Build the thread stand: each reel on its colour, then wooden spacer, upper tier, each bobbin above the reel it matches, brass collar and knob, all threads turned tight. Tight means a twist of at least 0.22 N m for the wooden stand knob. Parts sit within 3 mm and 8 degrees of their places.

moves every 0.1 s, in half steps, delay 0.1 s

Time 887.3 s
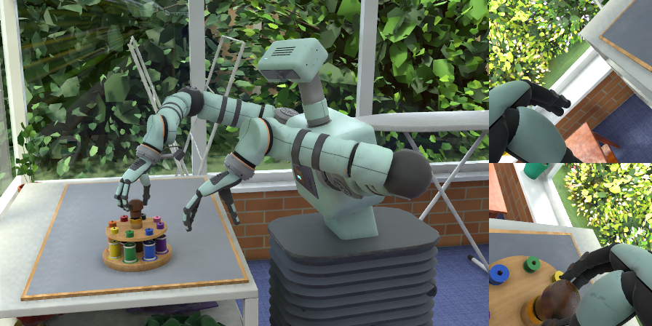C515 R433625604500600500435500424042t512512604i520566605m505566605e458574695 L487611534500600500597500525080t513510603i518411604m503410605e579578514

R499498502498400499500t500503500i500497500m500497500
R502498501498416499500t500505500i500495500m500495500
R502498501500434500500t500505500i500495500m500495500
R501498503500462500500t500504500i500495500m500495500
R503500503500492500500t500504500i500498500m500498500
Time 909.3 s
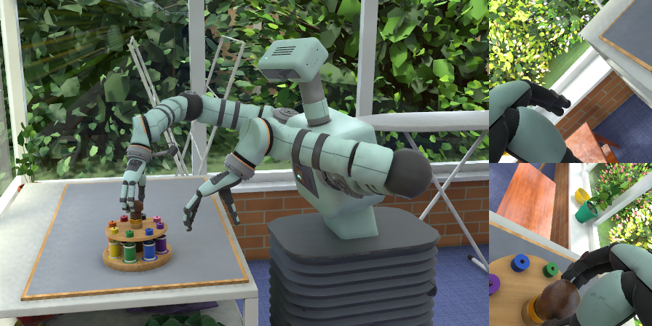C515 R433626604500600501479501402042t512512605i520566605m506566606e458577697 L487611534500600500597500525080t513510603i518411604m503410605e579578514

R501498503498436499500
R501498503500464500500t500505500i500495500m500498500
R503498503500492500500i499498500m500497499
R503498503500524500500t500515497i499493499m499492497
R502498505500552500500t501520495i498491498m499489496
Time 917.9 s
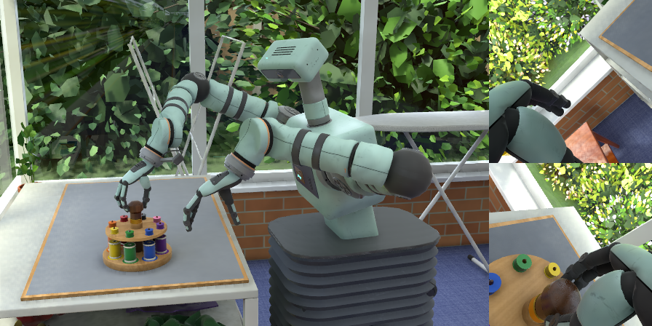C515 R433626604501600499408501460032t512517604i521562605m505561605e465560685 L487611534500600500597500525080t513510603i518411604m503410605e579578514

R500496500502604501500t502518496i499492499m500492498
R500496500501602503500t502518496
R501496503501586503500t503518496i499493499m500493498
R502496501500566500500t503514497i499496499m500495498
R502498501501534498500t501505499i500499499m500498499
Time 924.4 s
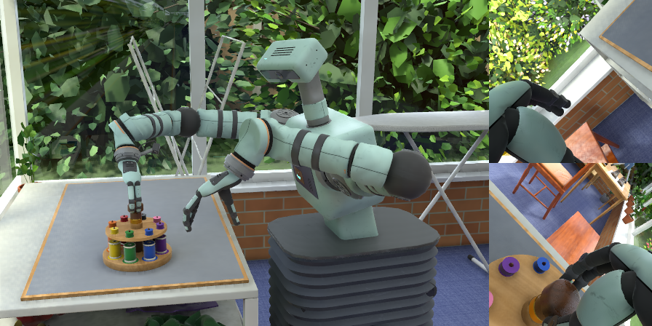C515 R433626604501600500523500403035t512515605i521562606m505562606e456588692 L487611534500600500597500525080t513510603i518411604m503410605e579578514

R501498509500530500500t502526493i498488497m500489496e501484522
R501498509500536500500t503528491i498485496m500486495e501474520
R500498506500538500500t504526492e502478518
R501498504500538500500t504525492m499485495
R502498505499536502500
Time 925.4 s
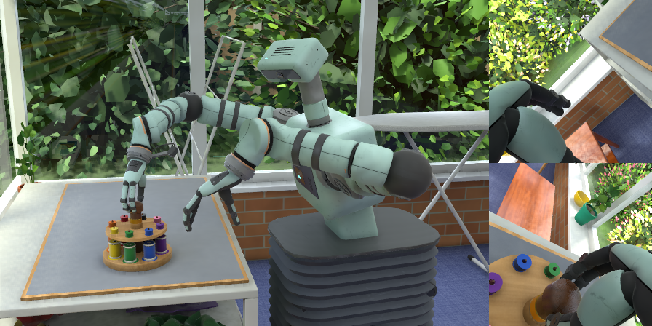C515 R433626604500600499470500405032t511519604i521562605m505563605e458577698 L487611534500600500597500525080t513510603i518411604m503410605e579578514

hold
R501496504500516500500
R502496505500530500500
R502498505499536502500
R502498505501536503500t505525492
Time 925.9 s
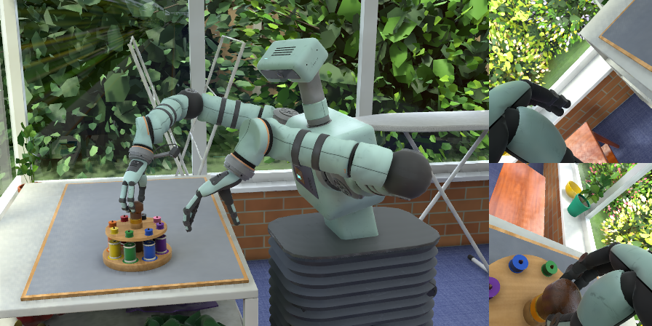C515 R433626604501600499459500409032t511519604i521562605m505563605e458574698 L487611534500600500597500525080t513510603i518411604m503410605e579578514

R502496505500536500500e509472482
R501496504500536500500
R501498504500536500500
R502496505500532500500
R502496505500520500500
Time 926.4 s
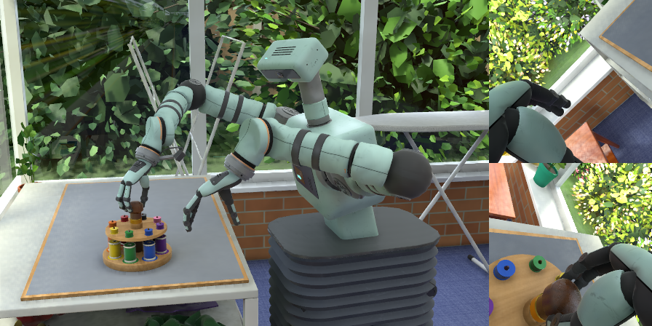C515 R433626604500600499431500427032t511519604i521562605m505563605e461567694 L487611534500600500597500525080t513510603i518411604m503410605e579578514

Rt508525492
hold
hold
R502496505500518500500
R502496505500532500500
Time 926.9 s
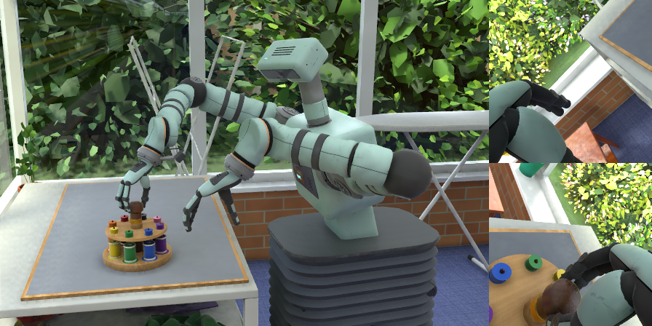C515 R433626604500600499426500433032t511519604i521562605m505563605e461566693 L487611534500600500597500525080t513510603i518411604m503410605e579578514

R503496503499536502500
R502496505499534502500e514478467
R502496505500522500500
hold
Rt510525492i496484496
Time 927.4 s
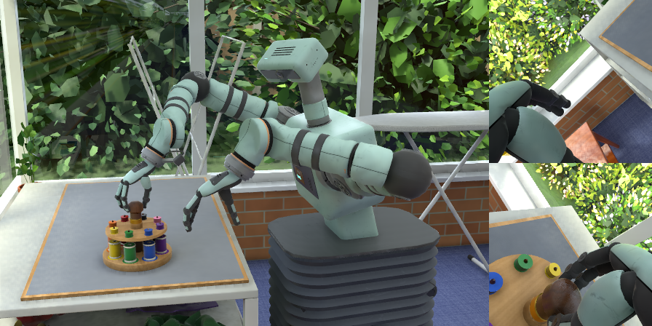C515 R433626604500600499412500453031t510519604i522562605m505563605e464561687 L487611534500600500597500525080t513510603i518411604m503410605e579578514

hold
R502496505500504500500
R503496503500512500500
R503496503500520500500t511525492
R503496503500524500500
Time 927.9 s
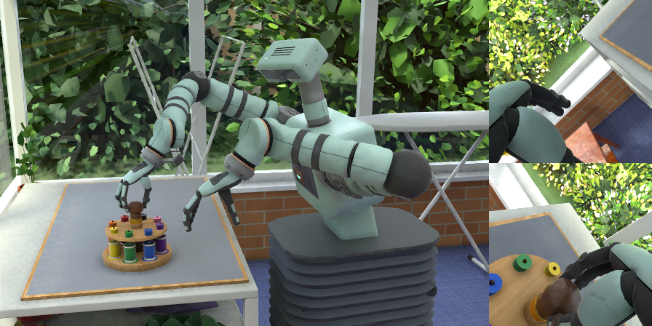C515 R433626604500600500410500457031t510519604i521562605m505563605e465560686 L487611534500600500597500525080t513510603i518411604m503410605e579578514

R502498505500524500500
R503496503499516502500
hold
R502496505500504500500t513525491
hold
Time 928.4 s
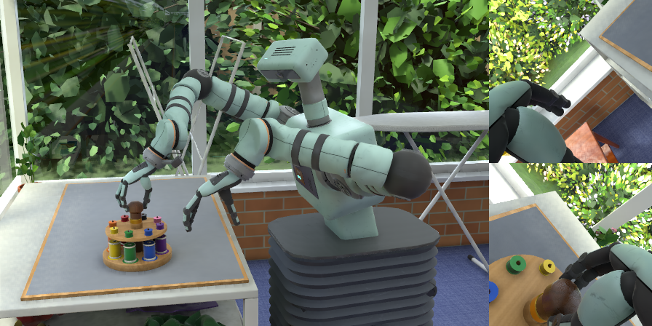C515 R433626604500600499405500470031t509519604i521562605m505563605e466558683 L487611534500600500597500525080t513510603i518411604m503410605e579578514

R502496505500506500500
R503496503500516500500
R503496503500524500500
R503496503500518500500
hold
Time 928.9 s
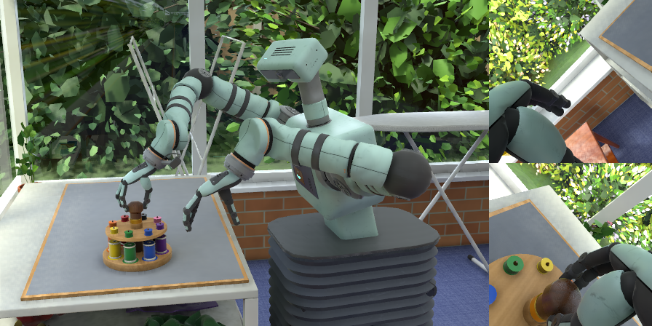C515 R433626604500600500402500478031t510519604i521562605m505563605e467557680 L487611534500600500597500525080t513510603i518411604m503410605e579578514

hold
Rt510520494i497487497m500488496
Rt504507499i499496499m500496499
Rt500499500i500501500m500501500
Rt500499500i500501500m500501500
Rt500498500i500501500m500502500
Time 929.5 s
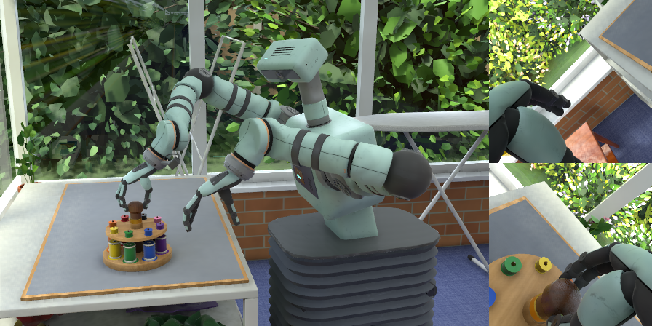C515 R433626604500600500402500480034t510518604i522563605m505564605e468557680 L487611534500600500597500525080t513510603i518411604m503410605e579578514

R501494503t500498500i500502500m500502500
R501480503t501493500i499505500m500505500
R504464508t502491500i498508500m500507500
R515452529i499505500m500505500
R529446555t502498500i499500500m501500500
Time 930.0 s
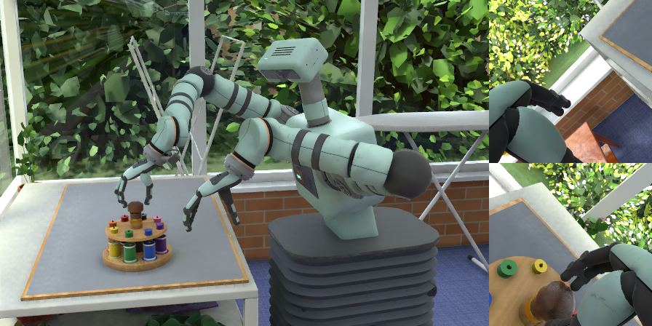C515 R433622605500600500402500481045t510512604i521569606m505569606e469555680 L487611534500600500597500525080t513510603i518411604m503410605e579578514

R542454579t501495500i500504500m500504500
R548466592t501490501i499509500m500509500
R551478595t501487501i500511500m500512500
R548484590i500509500
R537488569
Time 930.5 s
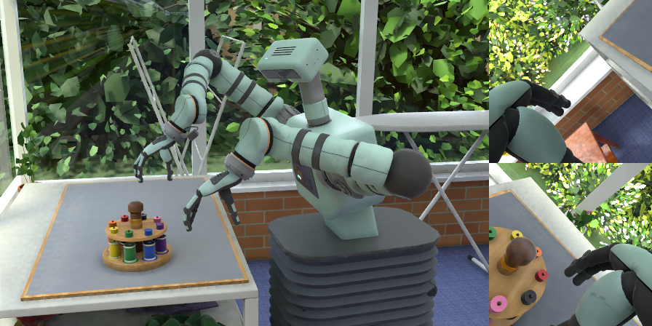C515 R444612625499600499402499481067t512500605i520579606m505579606e473545701 L487611534500600500597500525080t513510603i518411604m503410605e579578514

R526494546
R513498524
hold
R501496503
hold
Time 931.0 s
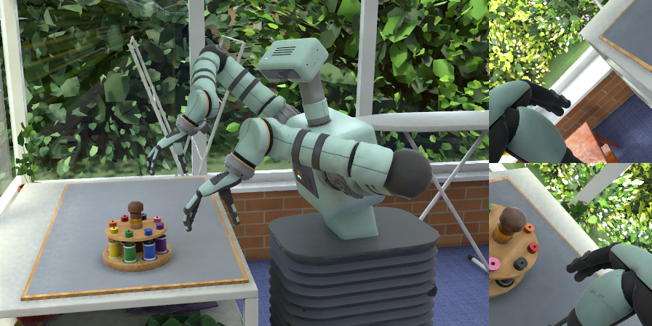C515 R450611635500600500402500481076t513495605i520584606m505583606e476543711 L487611534500600500597500525080t513510603i518411604m503410605e579578514

hold
hold
hold
hold
hold
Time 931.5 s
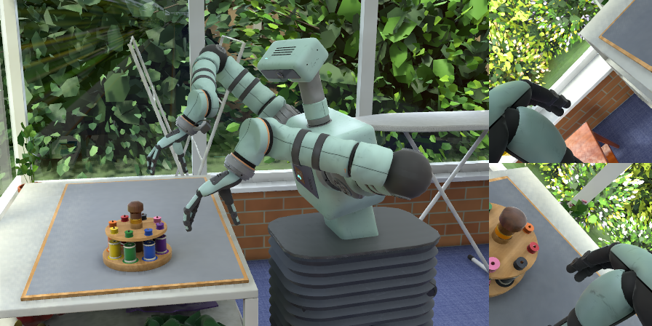C515 R450611635500600500402500481076t513495605i520584606m505583606e476542711 L487611534500600500597500525080t513510603i518411604m503410605e579578514

hold
hold
hold
hold
hold
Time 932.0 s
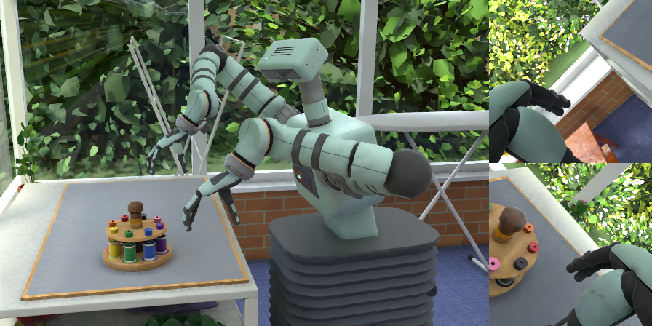C515 R450611635500600500402500481076t513495605i520584606m505583606e476542711 L487611534500600500597500525080t513510603i518411604m503410605e579578514

done
